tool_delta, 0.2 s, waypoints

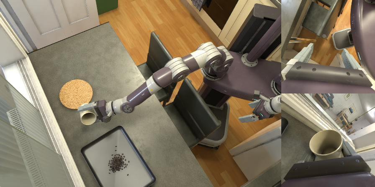R -223 1065 363, -94 30 -14, -33 -83 45, 73. L 549 1007 369, -31 94 13, 66 12 74, 94. Camera 1174, 4 91 41, 100 -4 0

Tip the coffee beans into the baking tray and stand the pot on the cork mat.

R471518512498494518486 L500500500500500500500
